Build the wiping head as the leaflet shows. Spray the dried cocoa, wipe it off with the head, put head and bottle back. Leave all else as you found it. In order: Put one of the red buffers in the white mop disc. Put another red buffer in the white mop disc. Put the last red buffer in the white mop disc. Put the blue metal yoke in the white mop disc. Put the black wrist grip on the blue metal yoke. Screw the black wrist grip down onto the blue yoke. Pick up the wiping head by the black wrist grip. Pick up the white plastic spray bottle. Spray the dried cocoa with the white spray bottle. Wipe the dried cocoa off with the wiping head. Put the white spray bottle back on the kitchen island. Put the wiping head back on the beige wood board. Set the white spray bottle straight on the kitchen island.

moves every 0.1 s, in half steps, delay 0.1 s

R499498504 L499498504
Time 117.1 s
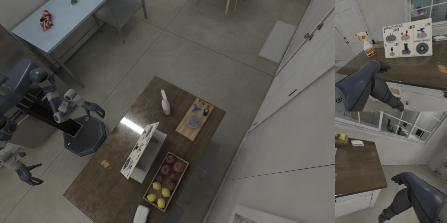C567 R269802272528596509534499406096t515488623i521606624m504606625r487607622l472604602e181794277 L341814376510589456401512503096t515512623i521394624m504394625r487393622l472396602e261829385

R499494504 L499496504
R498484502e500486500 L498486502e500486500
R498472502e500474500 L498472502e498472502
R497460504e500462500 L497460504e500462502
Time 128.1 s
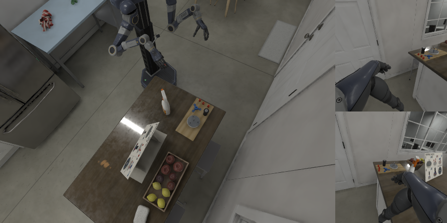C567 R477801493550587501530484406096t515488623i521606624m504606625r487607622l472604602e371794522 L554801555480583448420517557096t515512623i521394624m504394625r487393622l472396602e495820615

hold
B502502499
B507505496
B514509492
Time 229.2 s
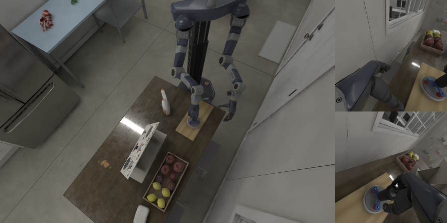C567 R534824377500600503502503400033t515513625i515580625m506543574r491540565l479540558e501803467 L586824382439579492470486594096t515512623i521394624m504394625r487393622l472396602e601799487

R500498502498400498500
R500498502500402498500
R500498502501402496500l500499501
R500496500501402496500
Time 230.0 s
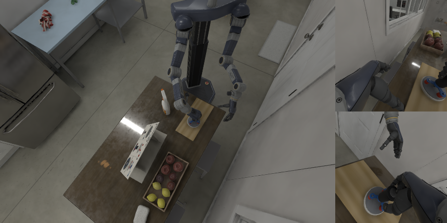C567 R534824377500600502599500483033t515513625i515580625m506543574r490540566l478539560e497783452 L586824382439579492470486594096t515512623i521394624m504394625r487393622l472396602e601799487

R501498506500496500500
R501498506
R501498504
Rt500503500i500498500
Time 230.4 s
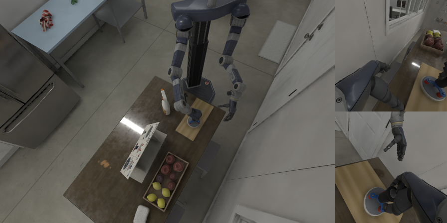C567 R534824377500600502599500485033t515513625i515580625m506543574r490540566l478539560e497783452 L586824382439579492470486594096t515512623i521394624m504394625r487393622l472396602e601799487

R502498500t500505500i500495500
R504498501496500501500i500495500
R504496501t500505500i500495500
Rt500505500i500495500
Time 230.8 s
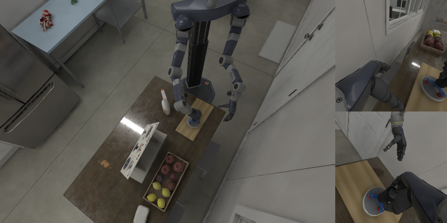C567 R534824377500600500599500485026t515518625i515575625m506543574r490540566l478539560e497783452 L586824382439579492470486594096t515512623i521394624m504394625r487393622l472396602e601799487

Rt500505500i500495500
R501500504500502500500t500505500i500495500
Rt500500499i500495500
R501498504500504500500i500498500
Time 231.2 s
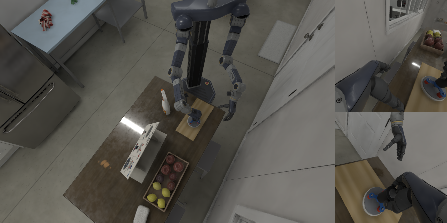C567 R534824377500600500599500484020t515521625i515570626m506543574r490540566l478539560e497783452 L586824382439579492470486594096t515512623i521394624m504394625r487393622l472396602e601799487

R502502502500532500500t501512497i501490497m500500499l501500499
R501508504500570502500t503527493i503478493m500500497r500500498l501500497
R501512506500588502500t504537487i505468487r500500497
R501514504500592500500t505536487m500500497l501500497
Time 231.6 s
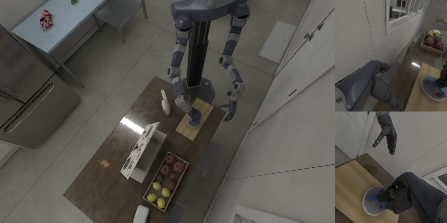C567 R534825377500600500582500443017t513524624i516568625m506543571r491540564l479539558e495794461 L586824382439579492470486594096t515512623i521394624m504394625r487393622l472396602e601799487

R501514504500588500500i505468487m500500497r500500497l501501497
R503516505500576500500t508534488m500500497r500500497
R502518502502568500500t510533488m500500497l500500498
R502520502504564503500m500500497r499500497l500500498
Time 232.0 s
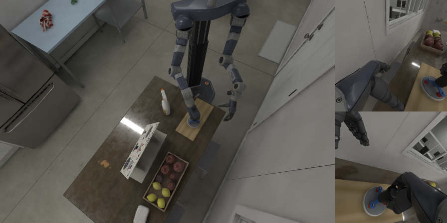C567 R534825377501600499536499407016t511525624i515568625m506544568r491540560l479540555e498803468 L586824382439579492470486594096t515512623i521394624m504394625r487393622l472396602e601799487

R501520504504564503500
R501520504502564500500t510534487m500500497r500501497l500501498
R499520504502564500500
R499520504504566503500
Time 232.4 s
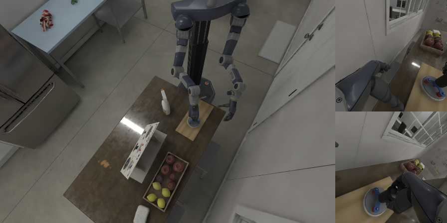C567 R535825376501600499489499401016t509525623i515568625m506544564r490540557l479540552e504804468 L586824382439579492470486594096t515512623i521394624m504394625r487393622l472396602e601799487

R499520506504566503500t514534488m500501499r499501499l500501499
R499520506504566501500
R497522506504566501500t518534488i505469488m500501499r499501499
R497522508504568501500
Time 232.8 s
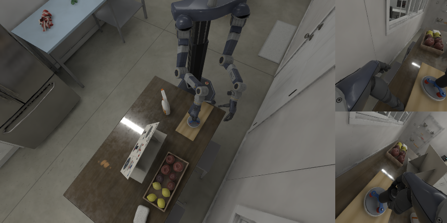C567 R535825376501600498444499417016t504525623i516568625m506545563r490541556l478541551e512801463 L587824382439579492470486594096t515512623i521394624m504394625r487393622l472396602e601799487

R499520508504568501500t521534488r500502499
R501520508504568501500
R499520508506568501500t523534487i506470488
R499522506506568501500
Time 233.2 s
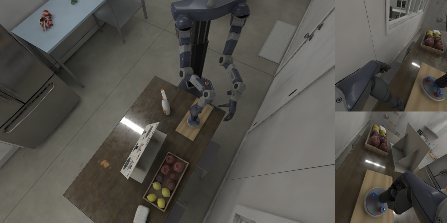C567 R534825376500600498412500453016t505525623i515568624m506545563r490543556l478541551e521794457 L586824383439579492470486594096t515512623i521394624m504394625r487393622l472396602e601799487

R501520508504556501500
R501520508504530501500t514534489i506470488l500501500
R499520508
hold
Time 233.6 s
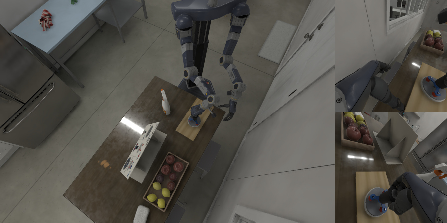C567 R535825376500600499403499475016t502525622i515567624m506545563r490543556l478542551e527788453 L587824382439579492470486594096t515512623i521394624m504394625r487393622l472396602e601799487

hold
R499516510t509519496i503483495 L518480517495494489500
R499514508t501502500i500498500 L540460532491488477500
R499510508t500499500i500501500 L557448542486486468500
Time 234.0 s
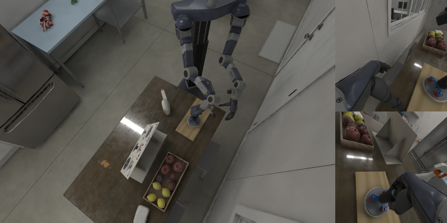C567 R535825376499600499403499476017t501524622i515567624m506545563r490543556l478542551e527787453 L591820385447584487465492593096t515512623i521394624m504394625r487393622l472396602e601802491

R499506508t501498500i499503500 L566440549485484464500
R499500506t501497500i500503500 L572436552485480464500
R501490504t504492500i500507500m500499502r500499502l500499501 L575438555487478466500
R501480504t508485501i500514501m500499506r500498504l500498503 L577442555487480466500
